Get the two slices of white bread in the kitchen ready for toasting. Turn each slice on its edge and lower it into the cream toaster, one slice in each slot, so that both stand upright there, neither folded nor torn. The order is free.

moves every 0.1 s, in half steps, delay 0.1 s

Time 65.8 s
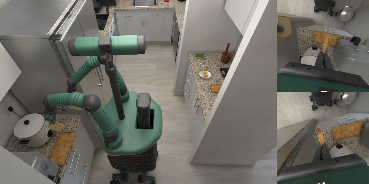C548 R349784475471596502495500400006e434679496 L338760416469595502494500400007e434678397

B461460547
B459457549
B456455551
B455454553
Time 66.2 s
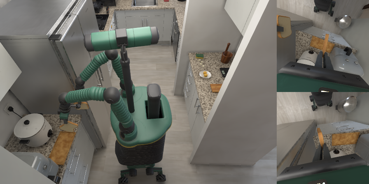C548 R363784476471596497510500400006e444679509 L362760416469595497509500400007e460678411

B454452555
B452450557
B451449558
B450448559
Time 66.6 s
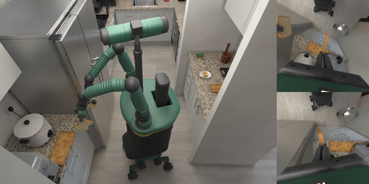C548 R380784480472596492527500404006e454679526 L390760420470595492526500403007e486678432

B449447560
B449447561
B449446561
B448446561
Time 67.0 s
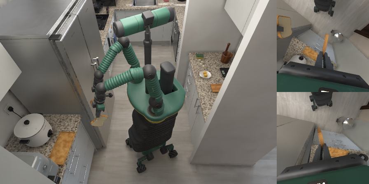C548 R396784486473596488542500409006e460679540 L414760428472595487541500409007e505678452

B448446562
B449446562
B449446561
B449447560
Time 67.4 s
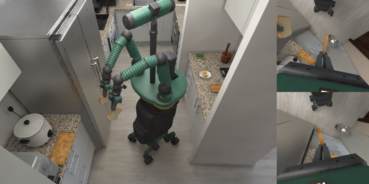C548 R412784496476596483558500419006e465679561 L441760443474595482558500418007e525678483

B450448559
B451449558
B452451557
B453452555
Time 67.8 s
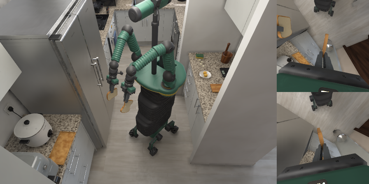C548 R426784509480596478573500432006e465679587 L465760463479595477573500432007e542678524

B455453553
B457455551
B459458549
B460460547
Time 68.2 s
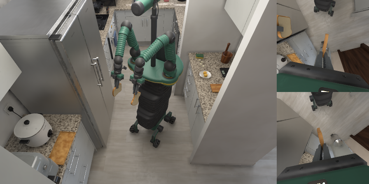C548 R435784521483596476582500443006e463679601 L480760480482595475582500442007e546678547

B462462544
B464464541
B467467539
B470469536
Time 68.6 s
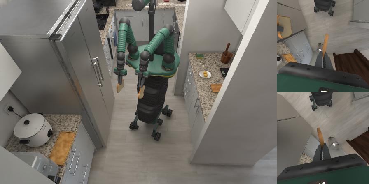C548 R442784533487596473590500456006e457679619 L492760500486595472589500455007e548678580

B472472532
B475475529
B478479525
B481481522
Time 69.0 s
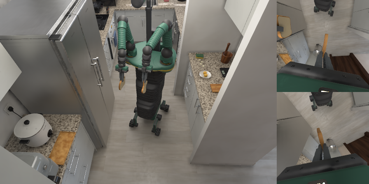C548 R444784541489596472593500463006e454679626 L497760512488595471593500462007e547678594

B484484518
B487488515
B490491511
B494494507
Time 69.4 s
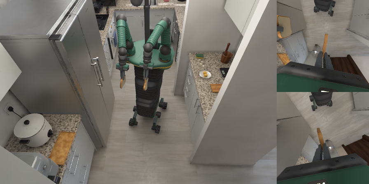C548 R446784546491596472595500468006e450679633 L501760520490595471595500468007e546678607

B497497503
B501499505
B506500514
B512500527
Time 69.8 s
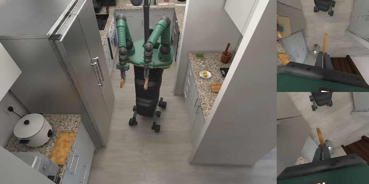C548 R447784546491596472595500470006e450679633 L502760521491595470595500469007e546678608

B517500540
B522500551
B526500560
B529500567
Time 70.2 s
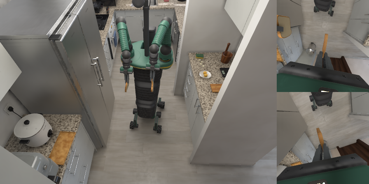C548 R461784528496596471599500485006e450679614 L520760512495595469599500484007e549678604

B531500572
B532500575
B532500575
B531500573
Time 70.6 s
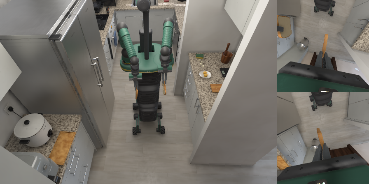C548 R486784506502596471600500507006e456679588 L546760504502595469600500507007e554678601

B529500568
B526500561
B522500552
B518500541
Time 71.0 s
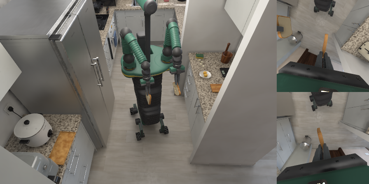C548 R508784494507596472597500524006e463679572 L568760502507595470597500524007e558678600

B513500529
B507500517
hold
B500500501
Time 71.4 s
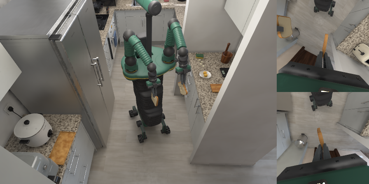C548 R519784490509596472595500532006e469679563 L578760502509595471595500531007e561678599

B501500502
B502500504
B502500506
B503500508
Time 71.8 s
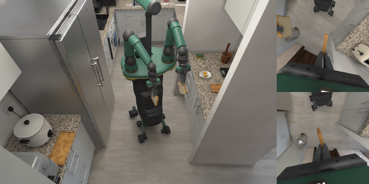C548 R520784490510596472594500533006e470679561 L579760503510595471595500532007e561678599

B504499510
B505499511
B505500512
B506500513
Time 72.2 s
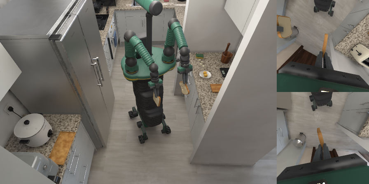C548 R524784489511596473594500535006e471679559 L582760503511595471594500535007e562678599

B506500514
B507500515
B507500516
B507499517
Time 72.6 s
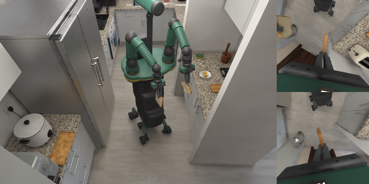C548 R530784487512596473592500539006e474679555 L588760504512595471592500539007e563678599

B507499517
B507500517
B508500518
B508500518
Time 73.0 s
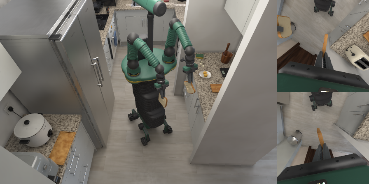C548 R538784485513596474589500545006e479679549 L595760506514595472590500544007e565678599

B507500517
B507500517
B507499516
B507499515
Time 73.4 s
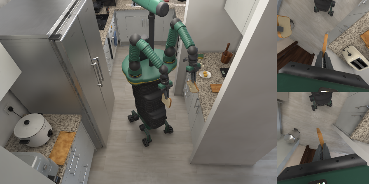C548 R545784484515596474587500549006e482679546 L601760507515595473588500548007e566678599

B506500515
B506500514
B505500512
B504500511
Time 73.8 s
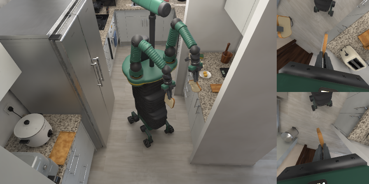C548 R551784483516596475585500553006e487679541 L606760509516595474585500552007e568678598

B504500510
B504500508
B503500507
B502499505
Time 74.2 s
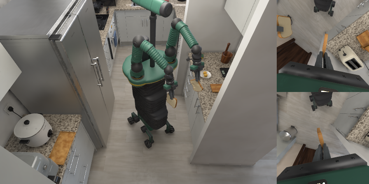C548 R555784483516596476583500555006e489679540 L609760510517595474584500554007e568678599

B501499503
hold
hold
B501500501
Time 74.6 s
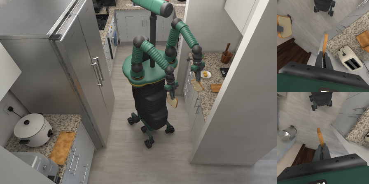C548 R556784483517596476583500556006e489679539 L610760510517595474583500555007e568678599

hold
B501500502
B501500503
B501500503
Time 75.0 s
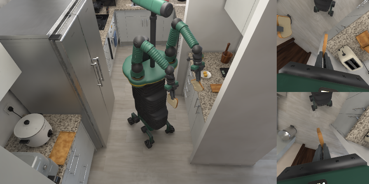C548 R557784482517596476583500556006e490679538 L611760510517595474583500556007e569678598

B501500503
B502500504
B502500505
B502500505
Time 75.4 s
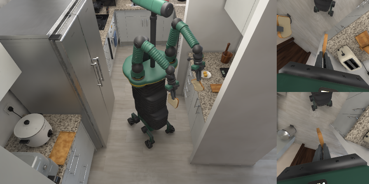C548 R558784483517596476582500557006e491679538 L612760511518595474583500557007e569678599

B502500506
B503500506
B503500506
B503500507
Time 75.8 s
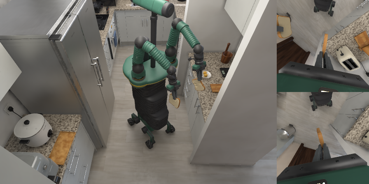C548 R561784482517596476581500558006e492679536 L614760512518595475582500558007e569678599

B503500508
B503500508
B503500508
B504500508
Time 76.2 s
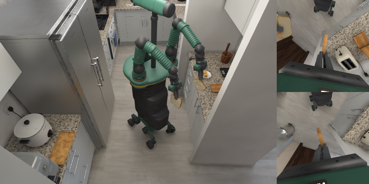C548 R564784482518596477580500560006e494679535 L616760513519595475580500560007e570678599

B504499508
B504499508
B504500509
B504500509
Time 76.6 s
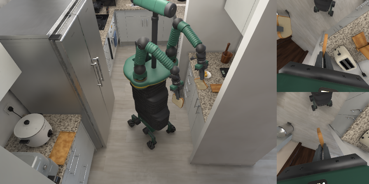C548 R568784482519596477578500563006e497679532 L620760514519595476578500562007e571678599

B503500509
B503500509
B504500509
B504500509
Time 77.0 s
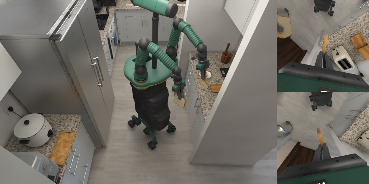C548 R572784483519596478576500565006e500679531 L623760516520595476577500564007e572678599

B504500509
B504500508
B504499508
B503499508
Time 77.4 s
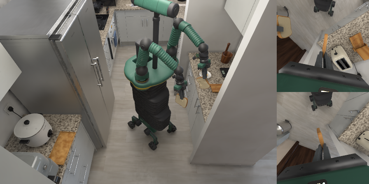C548 R576784482520596478575500567006e503679529 L626760517520595477575500566007e572678599

B503500508
B503500508
B503500507
B503500507
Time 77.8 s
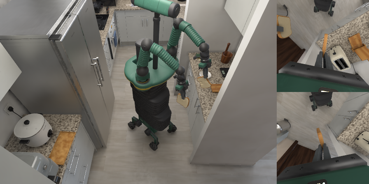C548 R579784483520596479573500568006e504679528 L628760518521595477574500568007e573678599

B503500507
B503500506
B502500505
B502500505
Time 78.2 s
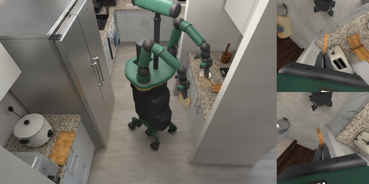C548 R582784483521596479572500570006e506679527 L630760520521595478572500569007e573678599

B502500505
B502500504
B501500503
B501500503
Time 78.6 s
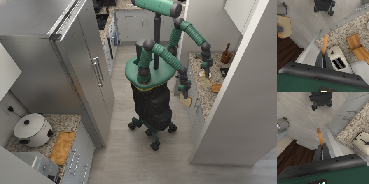C548 R584784483521596479571500571006e508679526 L631760521522595478571500570007e574678599

B501500503
hold
B501500501
hold
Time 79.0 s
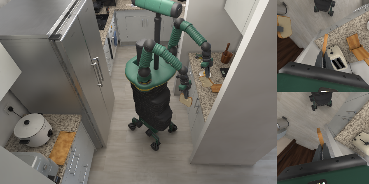C548 R585784484521596479570500571006e509679525 L632760521522595478571500571007e574678600

B503499507
B509499521
B516500536
B518500543
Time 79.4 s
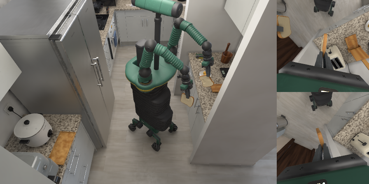C548 R592783485523595481566500575006e515679522 L637759525524595479566500575007e576678600

B516500538
B509500522
hold
B501500502
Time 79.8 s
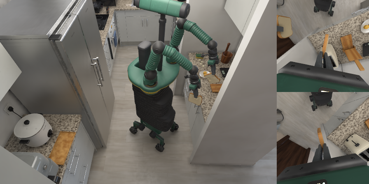C548 R605784486523596483560500580006e523679518 L648761530524595482561500579007e578678601

B501499503
B502499505
B503500506
B504500508
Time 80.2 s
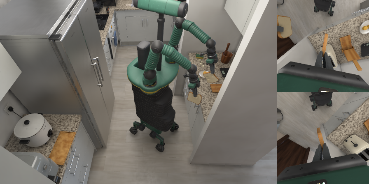C548 R605783488524595483559500581006e523679518 L646760532525595481560500580007e578678601

B504500510
B505500511
B505500512
B506500514
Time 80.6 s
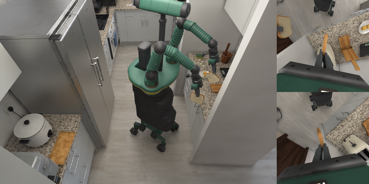C548 R610784489524596484556500583006e528679516 L650760535526595482557500582007e579678601

B506500515
B507499516
B507499516
B507500517
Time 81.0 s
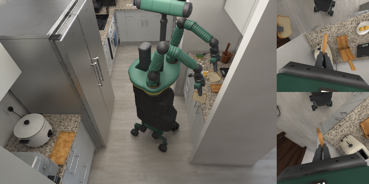C548 R616784491525596485553500585006e532679515 L654760538526595483553500585007e580678602

B507500517
B507500517
B508500517
B508500518
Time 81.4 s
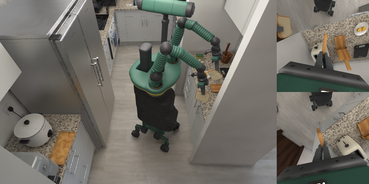C548 R624784494526596486548500588006e539679513 L659760543527595485548500587007e581678603

B507499517
B507499517
B507500516
B506500515
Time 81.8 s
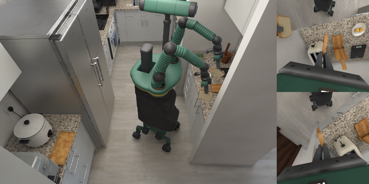C548 R630784497526596487544500590006e543679512 L663760548528595486544500590007e582678603

B506500514
B506500513
B505500512
B504499511
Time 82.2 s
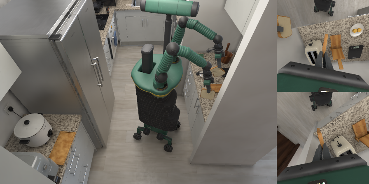C548 R635784500527596488540500592006e549679511 L666760552528595487541500591007e583678604

B504499510
B504500508
B503500506
B502500504
